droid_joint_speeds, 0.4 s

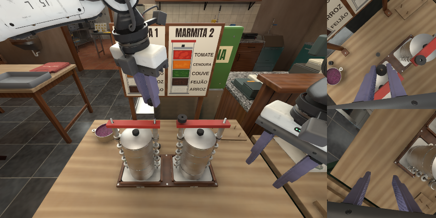R joints 140 63 -121 132 -65 87 123, 312 -251 238, 0 0 -100, 87 50 0, 55. L joints 116 23 -89 90 -74 89 -145, 484 37 331, 21 -14 -97, -56 -83 -1, 26. Torso joints 364. Base. Head 0 37. Camera 157 0 547, 80 0 -61, 0 -100 0

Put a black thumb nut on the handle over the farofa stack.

[0.00, 0.00, 0.00, 0.00, 0.00, 0.00, 0.00, 0.57, 0.11, 0.02, 0.04, 0.33, 0.12, -0.04, 0.24, 0.87, 0.001, 0.000, 0.000, 0.000, 0.00, 0.00]
